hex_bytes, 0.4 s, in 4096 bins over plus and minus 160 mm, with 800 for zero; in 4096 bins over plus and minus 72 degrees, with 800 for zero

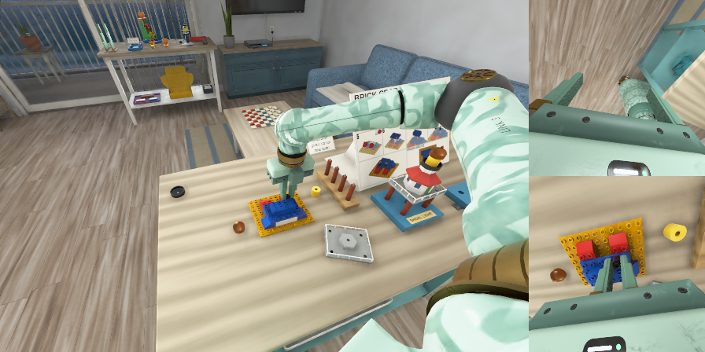R 65 439 414, 0 100 0, 94 0 33, 14. L -553 216 56, 0 100 0, 83 0 56, 110. Base. Camera 1279, 0 67 74, 100 0 0

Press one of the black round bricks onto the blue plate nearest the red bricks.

8007FA85B7FB7FB800FFF800800800800800800000800800800
